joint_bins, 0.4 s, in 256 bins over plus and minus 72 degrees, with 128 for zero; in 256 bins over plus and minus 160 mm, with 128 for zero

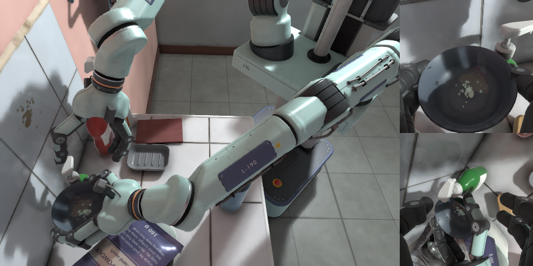R joints -6 52 18 59 -67 62 -151, 862 -118 988, 50 0 -87, -85 20 -49, 100, tips 0 -62 176, 15 60 178, -15 60 178. L joints -7 80 -2 25 29 51 -1, 951 -58 923, 51 -71 -48, -82 -58 -1, 102, tips 0 66 177, 15 -60 178, -15 -56 178. Torso joints 441. Camera 931 296 1523, -44 -42 -79, -72 70 3

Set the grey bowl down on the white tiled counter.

128 128 128 128 128 128 128 168 128 128 128 128 128 128 128 128 128 132 108 136 162 135 114 119 145 128 128 128 128 128 128 128 128 128 128
